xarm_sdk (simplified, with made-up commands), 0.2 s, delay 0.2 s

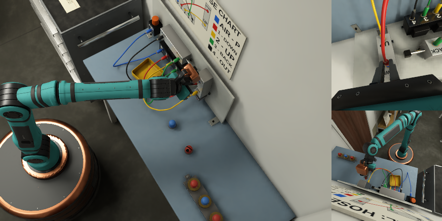R 737 -440 232, 74 -15 -66, 21 98 0, 13. Camera 160 -844 1600, 28 27 -92, 72 -69 2
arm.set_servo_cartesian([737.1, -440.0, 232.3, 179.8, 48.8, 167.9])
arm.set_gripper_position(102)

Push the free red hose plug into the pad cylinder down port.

arm.set_servo_cartesian([760.1, -445.7, 233.5, 179.8, 48.8, 168.0])
arm.set_gripper_position(2)
